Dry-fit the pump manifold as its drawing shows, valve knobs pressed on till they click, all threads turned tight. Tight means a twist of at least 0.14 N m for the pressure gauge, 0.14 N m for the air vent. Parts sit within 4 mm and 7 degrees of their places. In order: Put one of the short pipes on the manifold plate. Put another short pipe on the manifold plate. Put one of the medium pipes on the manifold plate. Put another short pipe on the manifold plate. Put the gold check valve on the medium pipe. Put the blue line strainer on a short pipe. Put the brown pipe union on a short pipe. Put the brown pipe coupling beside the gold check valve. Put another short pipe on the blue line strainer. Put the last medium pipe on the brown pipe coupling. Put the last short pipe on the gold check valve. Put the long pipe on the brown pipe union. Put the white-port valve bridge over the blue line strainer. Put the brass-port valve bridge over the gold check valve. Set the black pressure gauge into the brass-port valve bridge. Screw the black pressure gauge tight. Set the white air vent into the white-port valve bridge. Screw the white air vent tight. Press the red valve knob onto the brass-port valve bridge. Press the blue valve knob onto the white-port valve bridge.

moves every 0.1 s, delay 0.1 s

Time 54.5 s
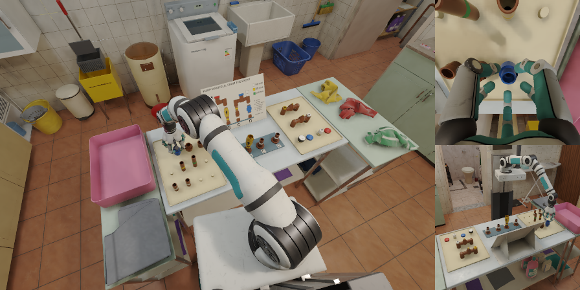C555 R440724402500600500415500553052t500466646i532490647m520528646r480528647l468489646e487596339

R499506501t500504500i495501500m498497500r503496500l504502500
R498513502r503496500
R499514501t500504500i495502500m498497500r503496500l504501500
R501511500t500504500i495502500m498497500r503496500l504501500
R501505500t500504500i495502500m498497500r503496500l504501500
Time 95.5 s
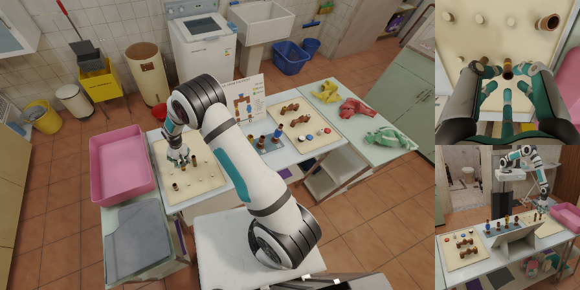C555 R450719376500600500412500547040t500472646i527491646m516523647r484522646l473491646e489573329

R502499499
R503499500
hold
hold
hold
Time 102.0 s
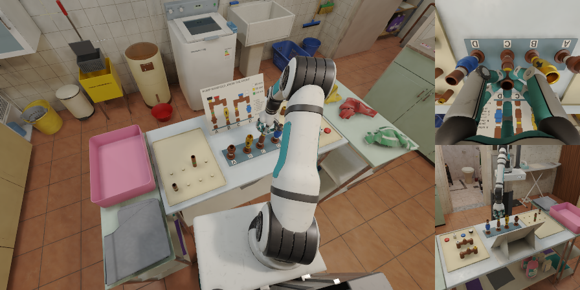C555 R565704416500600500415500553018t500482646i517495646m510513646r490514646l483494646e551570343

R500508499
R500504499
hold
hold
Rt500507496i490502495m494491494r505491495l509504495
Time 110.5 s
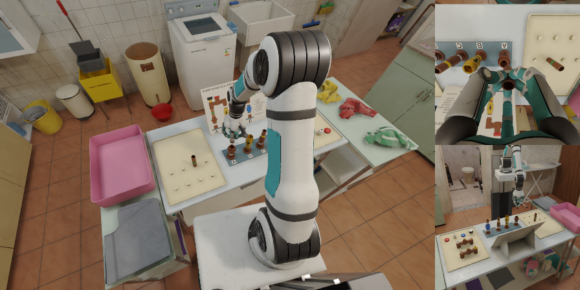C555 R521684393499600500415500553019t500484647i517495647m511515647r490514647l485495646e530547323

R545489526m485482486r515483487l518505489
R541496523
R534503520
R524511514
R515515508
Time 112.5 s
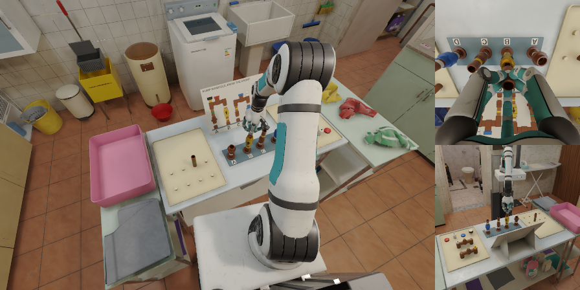C555 R545693408499600500415500553019t500484647i517495647m511515647r490514647l485495646e541557335

R501511498500500500500
R501509498
R501509499t501516491i477506486l518504489
R500508500
R500504499
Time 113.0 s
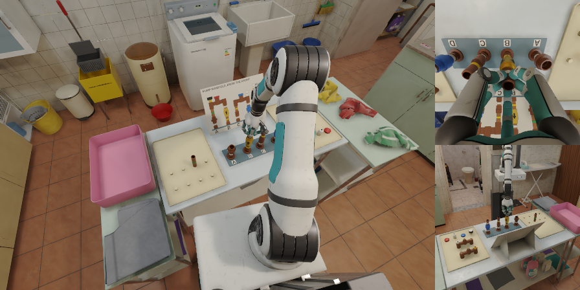C555 R545699407499600499415500553019t500484647i517495647m511515647r490514647l485495646e542562339

hold
hold
hold
Rt501508496i488503494m492491494r508491494l509502495
Rt500499500i499500500m500499500r500499500l501500500
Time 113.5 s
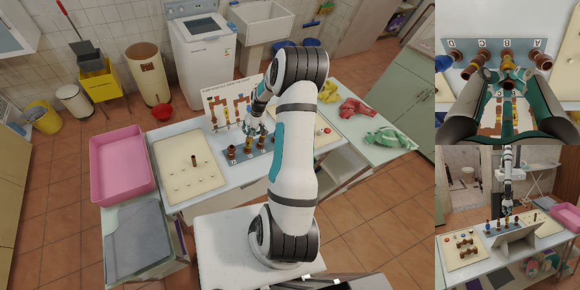C555 R545699407499600499415500553019t500484647i517495647m511515647r490514647l485495646e542562339

R501499499i501500500m500501500r500501500l499500500
R501498499m500501500r500501500
R500498499t500500499i500500499m500501499l500500499
R500496499t500499499i500500499r500501499l499500499
R500487499t500495499i504498499m503503499r497504499l496498499
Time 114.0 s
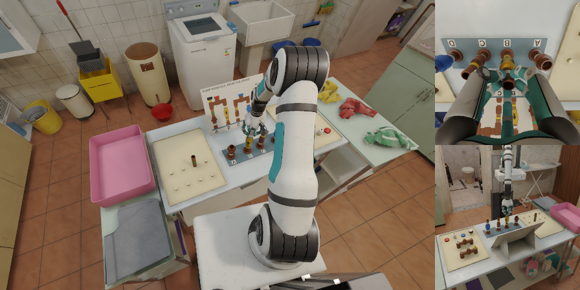C555 R545699407499600499415500553024t500482647i520494647m513517647r489516648l483494646e542561338

R498477498501500499500t500491500i508497499m505507499r495507499l491497500
R484474494t500491501i508497500m505507500r495507500
R469477489t500495500i504498500m502504500r497504500l494498501
R457483485m500501501
R450489483
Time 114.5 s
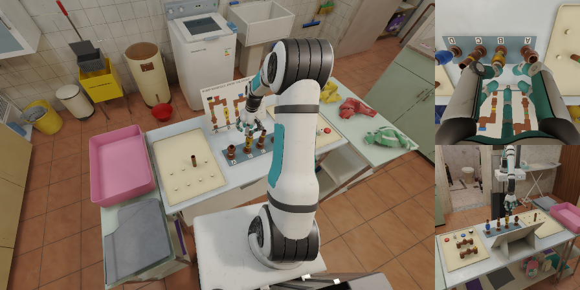C555 R535688405500600501415500553041t500472646i527491646m517523646r484523647l474491646e538555332

R448497482
R448502482
R448507482
R449510482
R450512482
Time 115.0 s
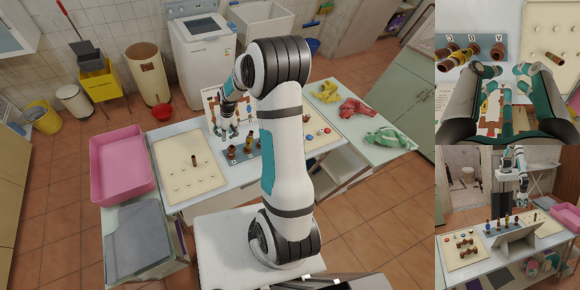C555 R507689395501600500415500553040t500472646i527491646m517523647r484523647l474491646e525551327

R450513483
R450515483
R451518483
R453521484
R457525485
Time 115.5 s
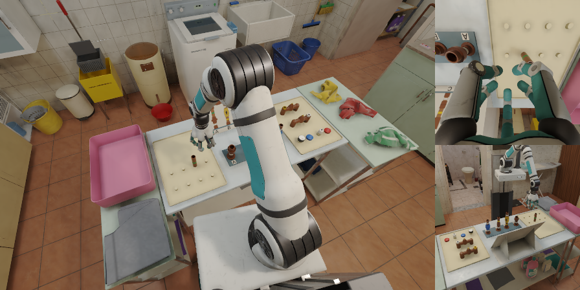C555 R479698386501600500415501553040t500472646i527491646m517523647r484523647l474491646e511556328

R468528488
R479529492
R490524495
R498516498
R501507499
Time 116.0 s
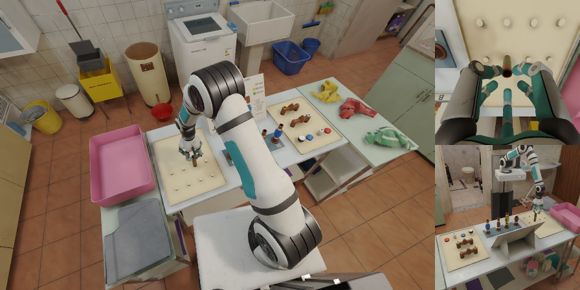C555 R466713382501600500415500553040t500472646i527491646m517523647r484523647l474491646e499568331

hold
hold
hold
hold
hold
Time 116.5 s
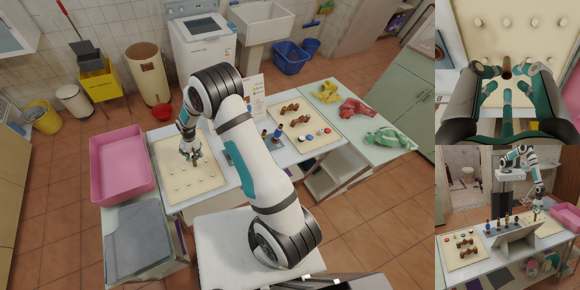C555 R466713382500600500415500553040t500472646i527491646m517523647r484523647l474491646e499568332

R502499500
hold
hold
hold
R503508499t500502500i497501500m498497499r502497500l503501500
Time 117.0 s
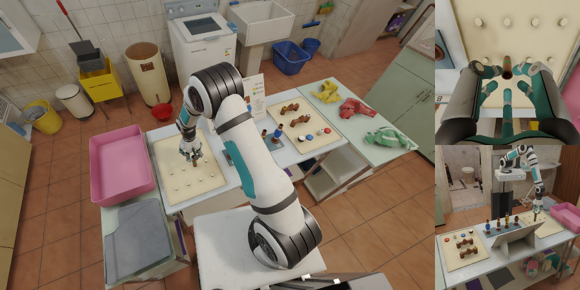C555 R466713382500600500415500553040t500472646i527491646m517523647r484523647l474491646e499568332

R504517499t500504500i496502500m497495499r503496500l504501500
R503518499m497496500r503496500l504502500
R501513499t500504500i496502500m497497500r503496500l504502500
R501506499t500504500i496501500m497497500r503496500l504502500
Rt500504500i496501500m497496500r503496500l504501500
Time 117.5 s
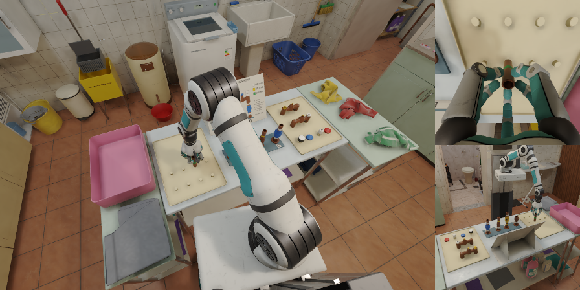C555 R467721382500600500415500553029t500477646i522493646m513518646r487518647l478493646e497573334

Rt500504500i495501500m498496500r503496500l505501500
Rt500504501i496501500m497496500r503495500l505501500
Rt500500501i498501500m497496500r500499500l505501500
Rt500502498i495502497m497496497r503495497l504501497
Rt500508495i487504493m493490493r508489492l512504493
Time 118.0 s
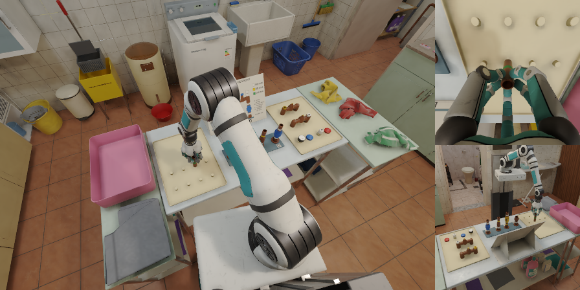C555 R467721382500600500415500553022t500480647i519494647m511515647r489515647l483494647e497573335

Rt500514492i481506488m489484488r512483488l518507488
R501498499t500515492i480506487m488483487r513483487l520507487
R501489499t500514492i480506488m488484488
R503478500l519507488
R510466502
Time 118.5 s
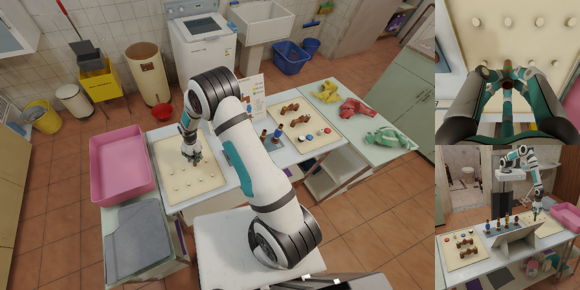C555 R467717382500600500415500553019t500482646i517495646m510514646r490513646l484494646e499570333

R518459504
R529459507
R537462509
R541465511
R543467512
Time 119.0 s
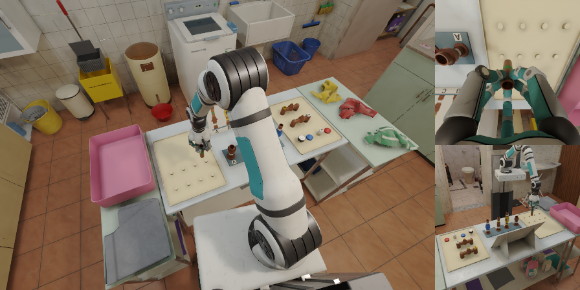C555 R480698386500600500415499553019t500482646i517495646m510514646r490513646l484494646e508558328

R544469512
R545470512
R546475512
R547481512
R543490511i480504488m489484488
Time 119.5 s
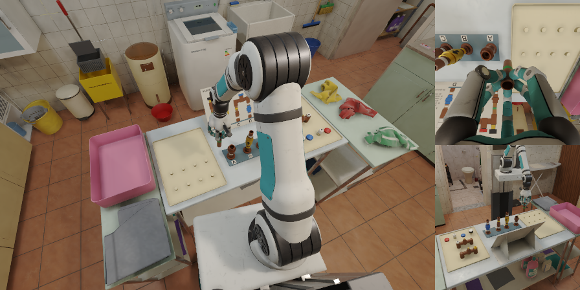C555 R504683393500600500415499553019t500482646i517495646m510514646r490513646l484494646e522549323

R538499510
R528507507
R518513504
R508513501
R503509500
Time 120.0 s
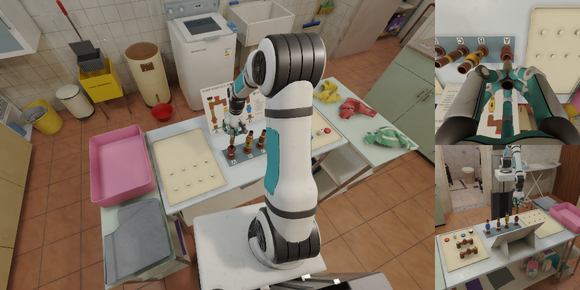C555 R519686397500600500415500553018t500482646i517494646m510513646r490513646l484494646e530549326

R501504499
hold
hold
hold
R501509500
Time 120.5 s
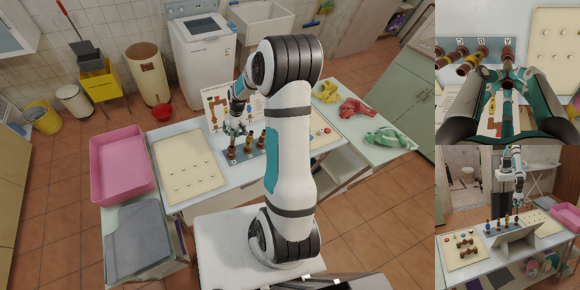C555 R519687397500600500415500553018t500482646i517494646m510513646r490513646l484494646e530551327

R501517500
R501518500
R501513500
R501511498
R501509499
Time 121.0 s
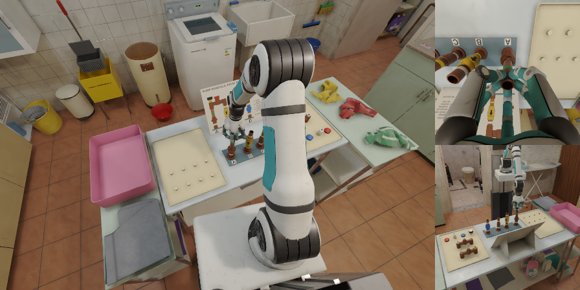C555 R519695397500600500415500553018t500482646i517494646m510513646r490513646l484494646e529554331

R501509499
R501509499
hold
hold
hold
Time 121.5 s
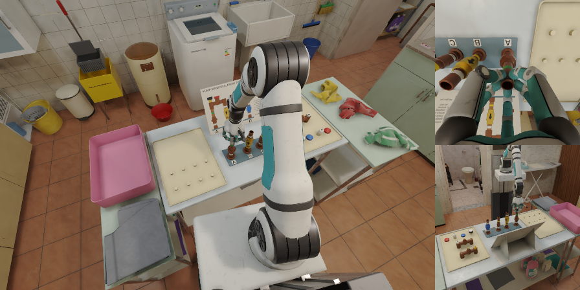C555 R519699397500600500415500553018t500482646i517494646m510513646r490513646l484494646e529557334

hold
Rt500507497i489502495m494492495r506492495l510504495
Rt500501500i499500500m500499500r500499500l501500500
R501498499t500499500i501500500m500501500r500501500l499500500
R501498499
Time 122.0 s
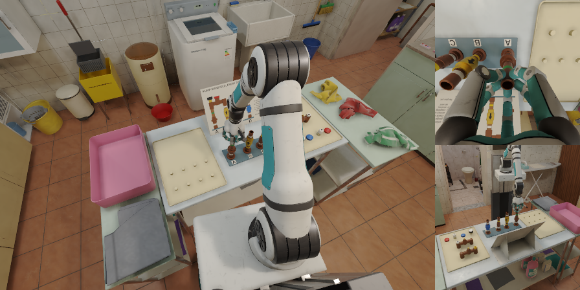C555 R519699397500600500415500553021t500481646i518494647m511515647r490514647l483494647e529557334

R501498499t500499499i500500499m500500499r500500499l500500499
R501496499i500500499m500500499r499500499l499500499
R501488499t500495499i504498499m503504499r497504499l495498499
R501480499t500494500i507497500m505507500r495507500l492498500
R501477499t500495501i505498501m504506501l494498501
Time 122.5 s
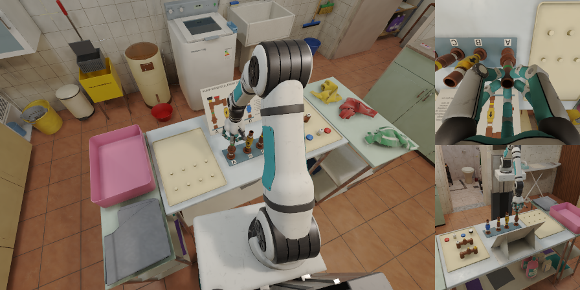C555 R519696397500600500415500553027t500477645i521493646m513517645r488517646l480493645e529556332

R501479500t500498501m502503501r497503501
R501487500
hold
hold
hold
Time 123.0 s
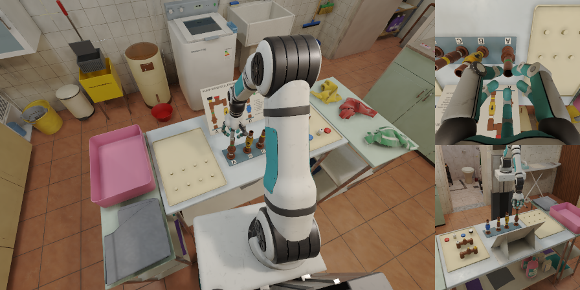C555 R519689397500600500415500553037t500474646i525492647m516521646r484521647l475492646e530551328

hold
B501498500
B502492500
B504484500
B506476500
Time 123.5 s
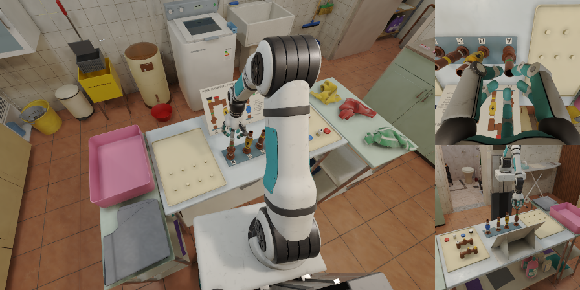C555 R520689398500600500415500553037t500474646i525492647m516521646r484521647l475492646e530551328

B509468500
B511460500
B513453500
B514447500
B516442500
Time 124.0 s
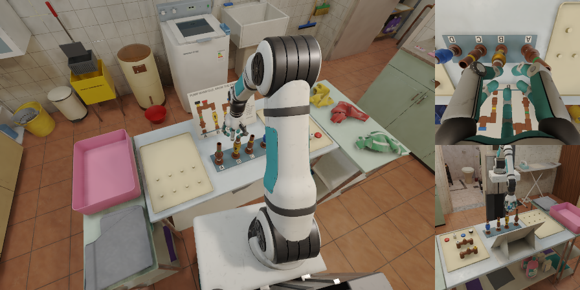C555 R520689398500600500415500553037t500474646i525492647m516521646r484521647l475492646e528552327

B517439500
B518436500
B518434500
B518432500
B518432500
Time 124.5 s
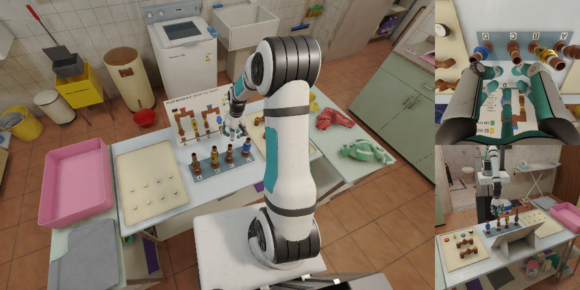C555 R520689397500600500415500553037t500474646i525492647m516521646r484521647l475492646e526552327

B518434500
B517437500
B516440500
B515444500
B514449500
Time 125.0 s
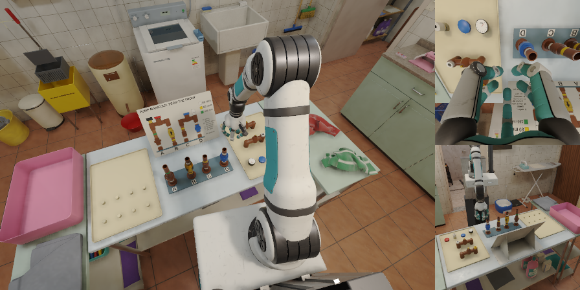C555 R519689397500600500415500553037t500474646i525492647m516521646r484521647l475492646e526552327

B512455500
B510462500
R499499498 B508470500
B506478500
B504486500
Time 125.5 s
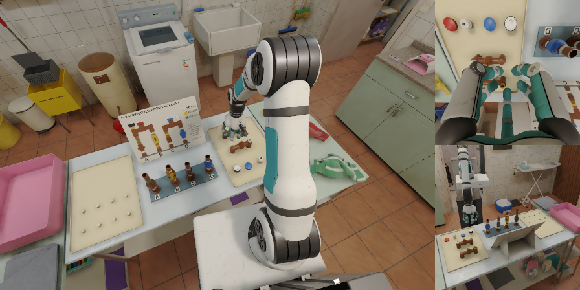C555 R519689397500600500415500553037t500474646i525492647m516521646r484521647l475492646e528551327

hold
hold
hold
hold
hold
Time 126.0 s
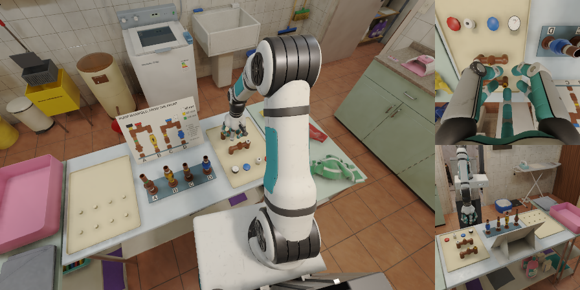C555 R520689397500600500415500553037t500474646i525492647m516521646r484521647l475492646e530551328

hold
Rt500497501i505499502m502503501r499503501l495499502
Rt500482505i523493506m511515505r490515505l480494505
Rt500460506i549484503m523532505r477533505l441481500
Rt500449501i567478490m529540501r471540501l424475485
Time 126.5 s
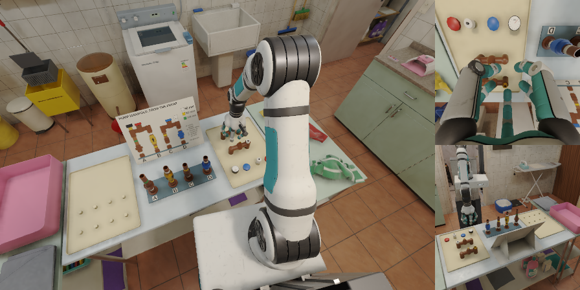C555 R519689397500600500415500553074t500454652i548485653m526536651r474536652l452484652e530552328

Rt500457495i557481483m527537495r473537495l437479478
Rt500475494i535489484l466489481
Rt500489496l485495489
Ri512496490
Ri509497492
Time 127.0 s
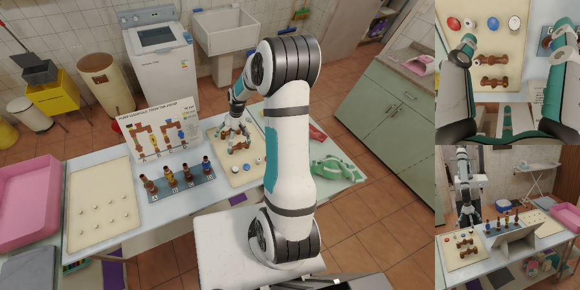C555 R519689397500600500415500553158t500411647i605466636m552572647r448572647l388463630e530552328

hold
R502503500500502500500t500507500m498497500r502498500
R505509503500504500500t500511500m496494500r504495500
R508515507500508500500t500512500m494492500r505492500
R511519509500513500500t500509500m494492500r506492500
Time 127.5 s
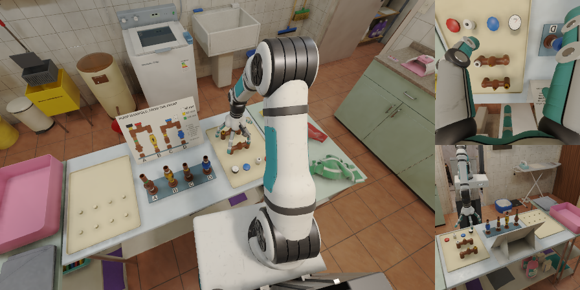C555 R521693399500600500419500558147t500420647i613463629m548566647r452567647l389464631e530554332

R513523510500516500500t500507500m494492500r506492500
R514523512501517500500t500505500m494492500r506492500
R515523513501517500500t500504500m494491500r506492500
R515523513500517500500t500505500m493491500r506491500
R514524512500517500500t500506500m493491500r506491500
